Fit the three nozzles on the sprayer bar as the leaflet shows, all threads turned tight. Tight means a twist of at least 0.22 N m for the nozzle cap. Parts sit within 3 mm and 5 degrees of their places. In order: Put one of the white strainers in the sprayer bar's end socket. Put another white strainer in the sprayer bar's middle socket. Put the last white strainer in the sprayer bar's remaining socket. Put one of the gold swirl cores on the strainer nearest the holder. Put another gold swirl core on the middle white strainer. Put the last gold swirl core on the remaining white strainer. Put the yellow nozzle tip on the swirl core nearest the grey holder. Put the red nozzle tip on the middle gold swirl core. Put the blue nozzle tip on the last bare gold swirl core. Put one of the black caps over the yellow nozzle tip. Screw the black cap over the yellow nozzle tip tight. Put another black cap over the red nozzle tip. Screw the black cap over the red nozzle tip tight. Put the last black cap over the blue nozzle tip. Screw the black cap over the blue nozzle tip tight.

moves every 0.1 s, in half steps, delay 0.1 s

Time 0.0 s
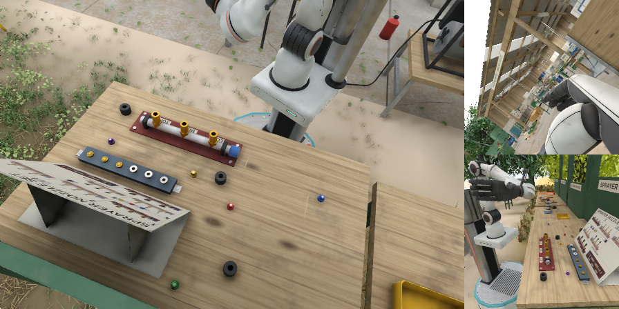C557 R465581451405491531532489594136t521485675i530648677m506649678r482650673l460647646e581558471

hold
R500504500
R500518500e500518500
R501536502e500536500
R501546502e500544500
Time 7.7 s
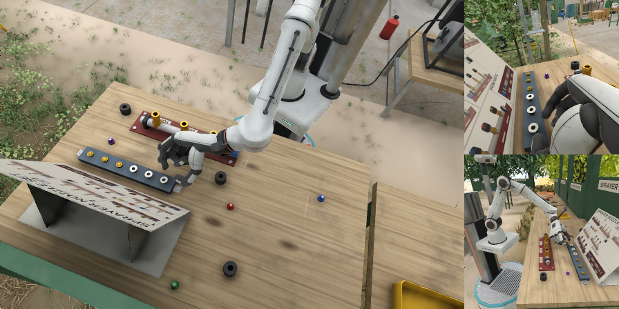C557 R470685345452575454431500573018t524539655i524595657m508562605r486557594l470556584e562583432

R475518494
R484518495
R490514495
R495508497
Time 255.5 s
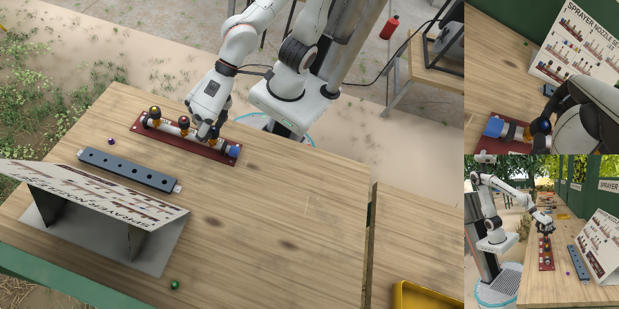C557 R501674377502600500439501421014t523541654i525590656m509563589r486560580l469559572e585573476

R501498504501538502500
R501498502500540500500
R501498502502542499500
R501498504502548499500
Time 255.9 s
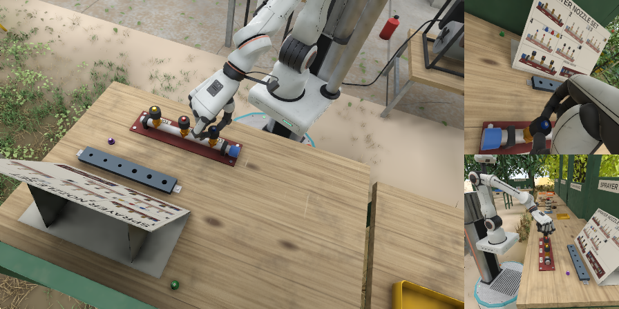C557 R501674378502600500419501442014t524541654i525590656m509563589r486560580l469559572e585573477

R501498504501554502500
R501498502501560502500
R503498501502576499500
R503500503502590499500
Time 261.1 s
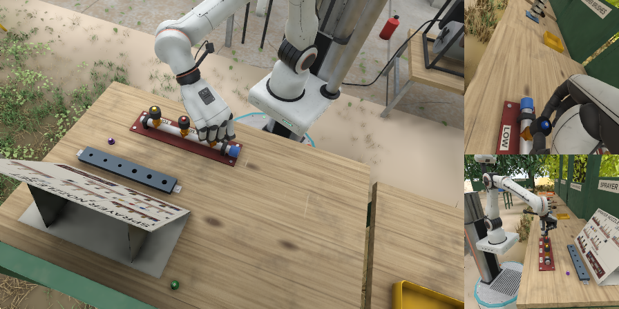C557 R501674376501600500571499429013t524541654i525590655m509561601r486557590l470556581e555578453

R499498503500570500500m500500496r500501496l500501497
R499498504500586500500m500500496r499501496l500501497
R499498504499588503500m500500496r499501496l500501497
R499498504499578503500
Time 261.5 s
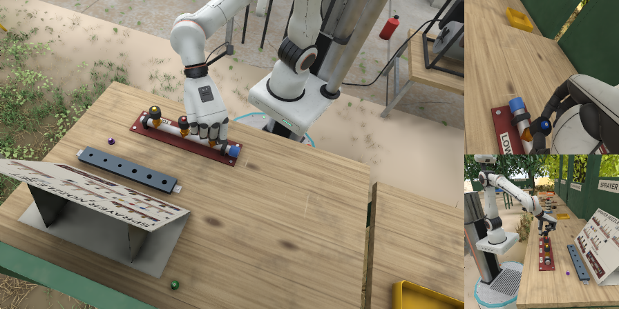C557 R501674377502600501529500404013t524541654i525590656m509561595r486558585l470558576e566574461

R499498504499570503500m500501497r500501497l500501497
R499498504499560503500
R499498504501554504500m500502498r500502498l500501498
R499500504501548502500
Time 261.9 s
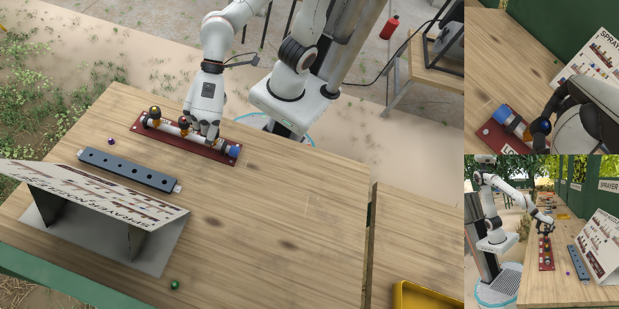C557 R501674377502600500477500403013t524541654i525590656m509562591r486559581l469559573e579573470

R501500504501544502500
R501498504501542502500m500501499r499502499
R501500504501538502500
R501500502501536502500
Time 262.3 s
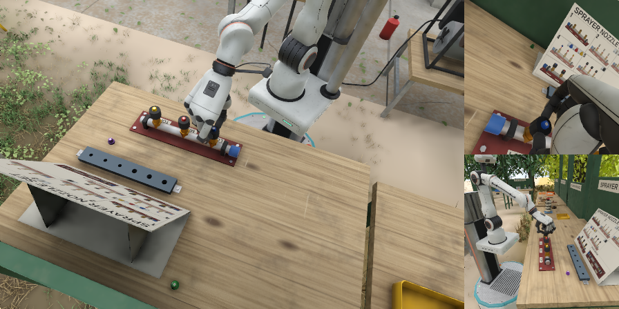C557 R501674377502600500445501417014t524541654i525590656m509563589r486560580l469559572e585573475

R501500504500536500500
R501500504500538500500
R501500502502540499500
R501500504502542499500
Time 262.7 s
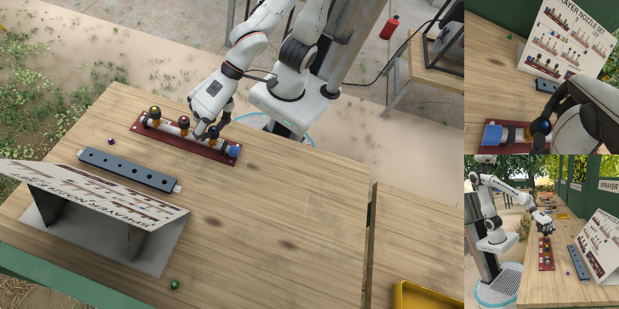C557 R501674378501600500424501435014t524541654i525590656m509564589r485561579l469560572e586573477

R501500504502546499500
R501500504502550499500
R499498503500546500500
R499498503501538502500
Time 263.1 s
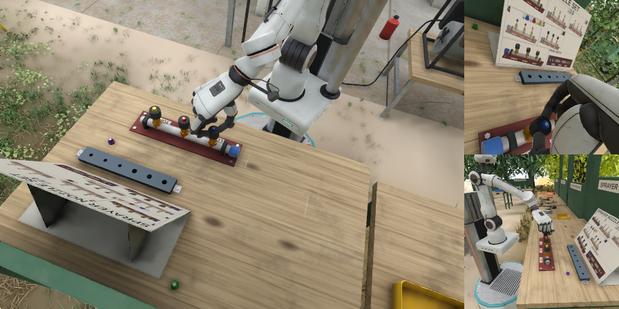C557 R501674378501600500407501464014t524541654i525590656m509564589r485561579l469560572e583573476

R501498502502530499500
R501500502502526499500
R501500502500524500500
R501500504500526500500
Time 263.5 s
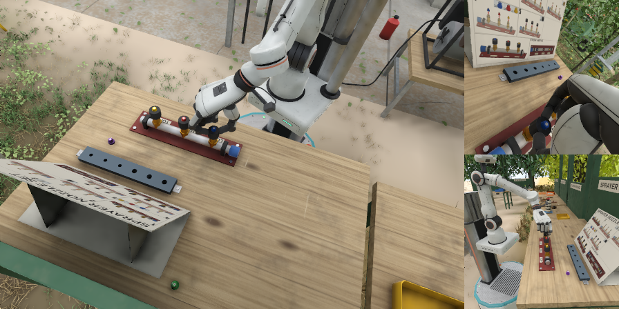C557 R501674378500600500401500489015t524541654i525590656m509564589r485561579l469560572e580573472

R501498504501526497500
R499498503501526497500
R501500502500524500500
R501500502500524500500
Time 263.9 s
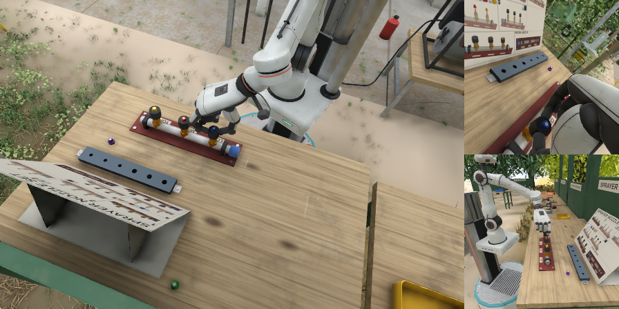C557 R501674378501600500400501508015t524541654i525589656m509564589r485561579l469560572e578573468

R501498502499524498500
R501498502499524498500
R501500504500526500500
R501500504502526499500
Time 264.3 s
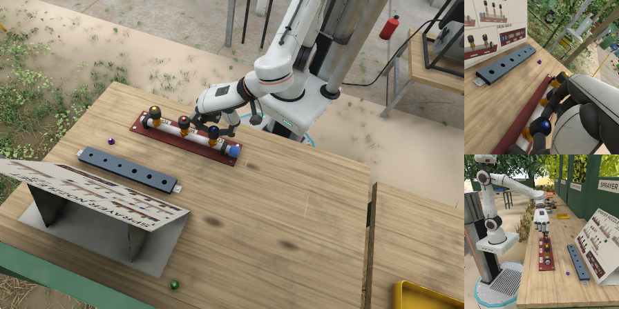C557 R502674378500600500404500527015t523541654i525590656m509564589r485561579l469560572e576573463

R501498504502526499500
R501498504499524498500
R501498504499526498500
R501500504500526500500
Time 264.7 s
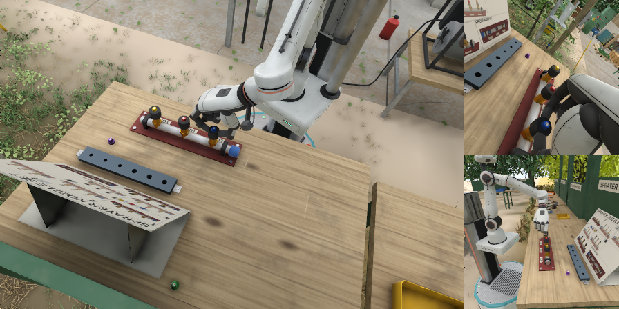C557 R502674378500600500410500544015t523541654i525590656m509564589r485561579l469560572e573574457

R501500504500526500500
R501498504499526498500
R501498504499528498500t504513496
R501498504500528500500
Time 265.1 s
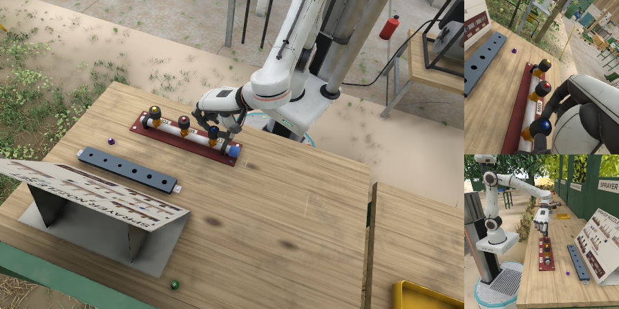C557 R502675378500600500420500560015t521541654i525589656m509564589r485561579l469560572e571575452

R501498504500530500500
R501500504499532498500
R503500503499528498500t506514495
R503498503500520500500
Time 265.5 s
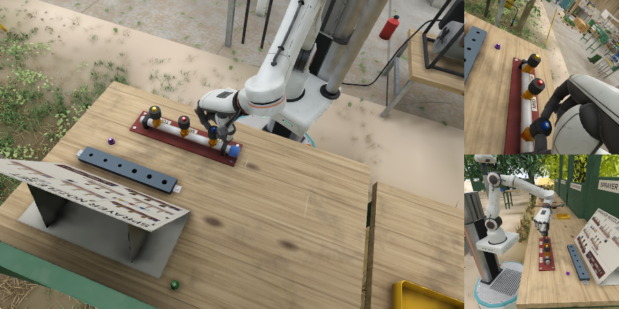C557 R502675378500600500432500574015t520541654i525589656m509564589r485561579l469560572e568576446

R503498503500516500500
R501498502500500500500
hold
hold
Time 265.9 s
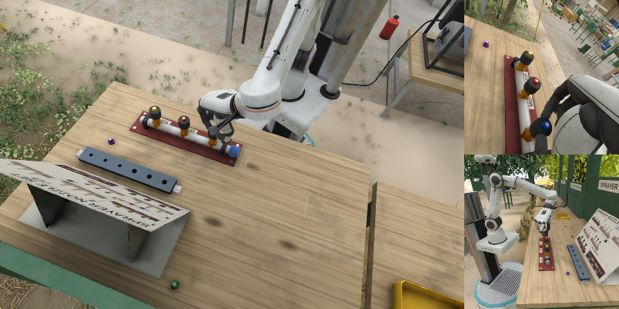C557 R502675378500600501441500581015t520541654i525589656m509564589r485561579l469560572e567577444

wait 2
Rt508513495i502489495
Rt504506498i501494498
Rt499500500i500499500
Rt499499500i499501500
Rt500499500i499502500
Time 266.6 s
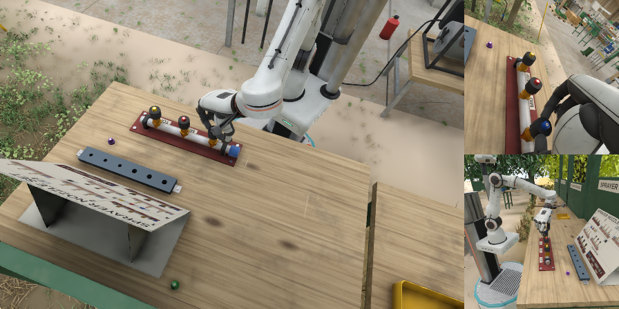C557 R502674378500600500439500580017t519539654i525590656m509564589r485561579l469560572e567577444

Rt501498500i500502500
Rt501497500i500503499
Rt502492501i499509500m500498507r500500504l500499502
Rt502495500m500497510r500497508l501497508
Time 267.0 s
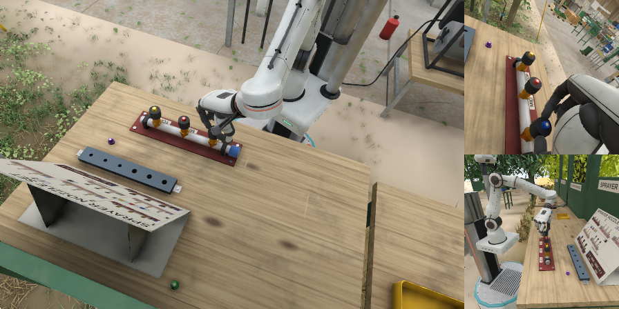C557 R502674378500600500440500580021t520536654i525594656m509564589r485561580l469559572e567577444

Rt502498500m500498511r500498505l501498505
Ri500501500m500500508r500498507l501498508
Rt501500500m500501506r500498507l501499506
Rt501500500r500498505l501499505
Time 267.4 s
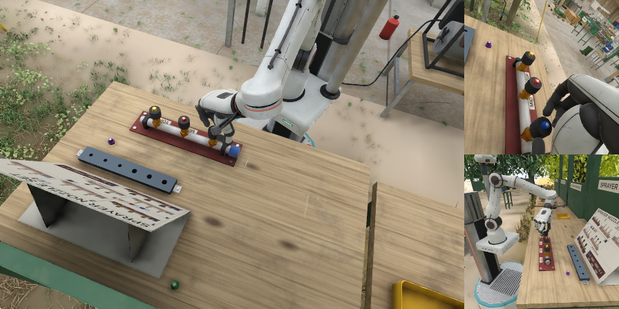C557 R502675378500600500440500580027t522533655i524601656m509561603r486558589l469556581e567577444

Rr500500503
Rr500500502
Rr500500501
R501494504499500503500t497495508i498505508
R501486504496498506500t497492516i498511519
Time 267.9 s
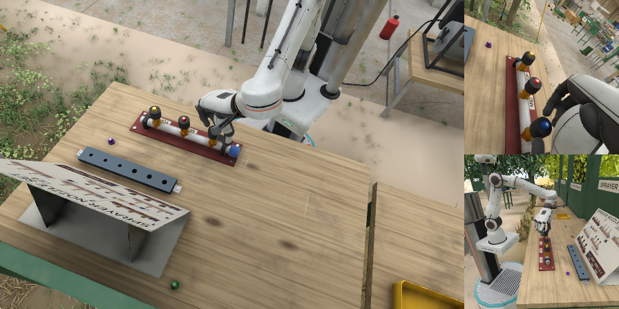C557 R502674378500600500440500580028t523532655i524601657m509562605r486557594l470555584e567577444

R504472505491496509500t499489519i499509518
R504462507487494517500t503484513i500513511
R508450510482494523500t501488506i500510504
R513440513478492524500t500493501
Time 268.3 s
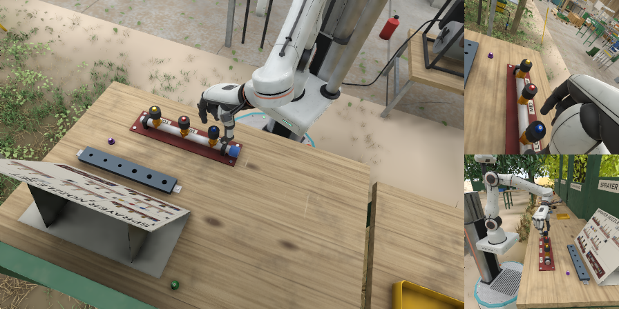C557 R502668378490599492437500578054t522515676i522618678m509562605r486557594l470555584e571575451

R517430520479492526500
R518426523479492526500
R518432523480492523500t500499500
R518440522482494521500
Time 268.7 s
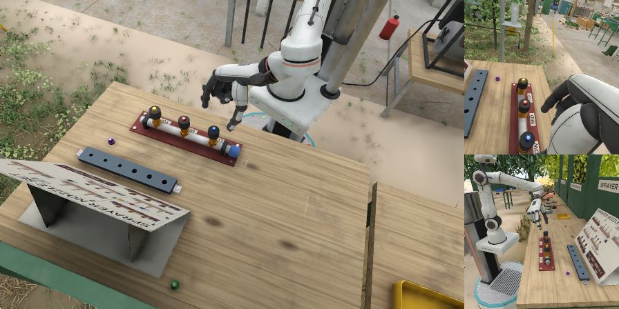C557 R505653381473593475433500574059t522511676i522622678m509562605r486557594l470555584e579573470

R515456518486496515500
R509476514491498509500
R504492507
hold
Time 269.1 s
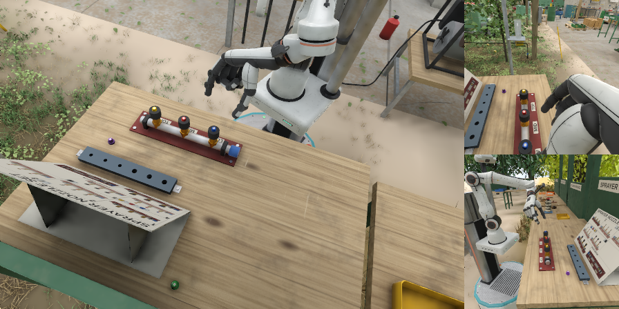C557 R507644384464587465430500572060t521511677i522622678m509562605r486557594l470555584e583574484

hold
hold
hold
hold
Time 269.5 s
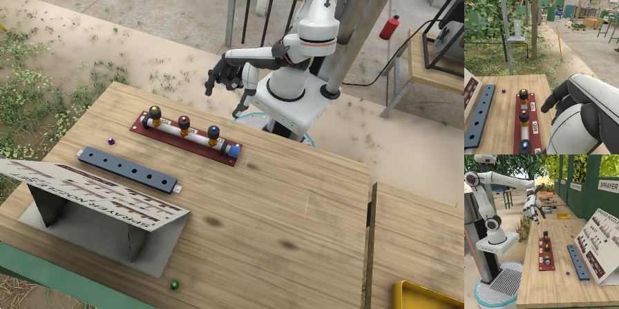C557 R507644384464587465430500572060t521511677i522622678m509562605r486557594l470555584e583574484

hold
hold
hold
hold
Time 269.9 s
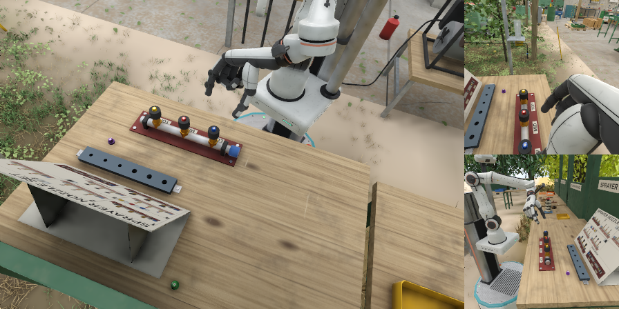C557 R507644384464587466431500572060t521511677i522622678m509562605r486557594l470555584e583574484

hold
hold
hold
hold
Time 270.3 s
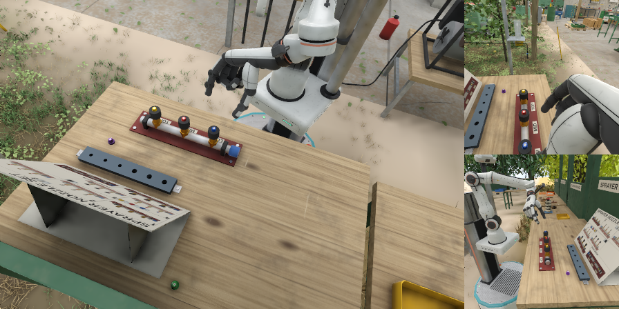C557 R507644384464587466431500572060t521511677i522622678m509562605r486557594l470555584e583574484

done
